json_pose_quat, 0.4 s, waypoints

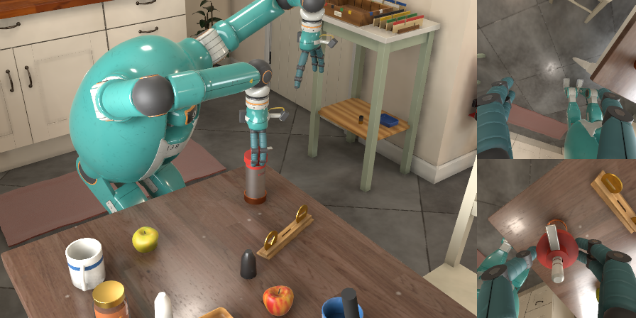R 464 -91 144, 0 -1 -100, 61 -79 1, 55, tips 0 -36 145, 12 36 146, -12 36 146. L 438 271 240, 0 0 -100, 0 -100 0, 126, tips 0 75 145, 12 -74 147, -12 -74 147. Base. Camera 1125 -1238 922, -45 73 -51, 85 53 0
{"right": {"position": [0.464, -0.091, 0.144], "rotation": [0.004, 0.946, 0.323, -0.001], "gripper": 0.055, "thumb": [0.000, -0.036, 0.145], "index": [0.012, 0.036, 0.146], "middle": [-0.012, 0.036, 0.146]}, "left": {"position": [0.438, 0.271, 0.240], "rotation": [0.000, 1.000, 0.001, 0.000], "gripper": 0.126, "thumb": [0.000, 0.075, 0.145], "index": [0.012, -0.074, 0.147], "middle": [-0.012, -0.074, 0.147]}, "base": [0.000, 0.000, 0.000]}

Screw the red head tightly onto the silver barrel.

{"right": {"position": [0.464, -0.091, 0.145], "rotation": [0.005, 1.000, -0.001, -0.004], "gripper": 0.040, "thumb": [0.000, -0.021, 0.141], "index": [0.012, 0.024, 0.144], "middle": [-0.012, 0.024, 0.144]}, "left": {"position": [0.439, 0.271, 0.240]}, "base": [0.000, 0.000, -0.001]}
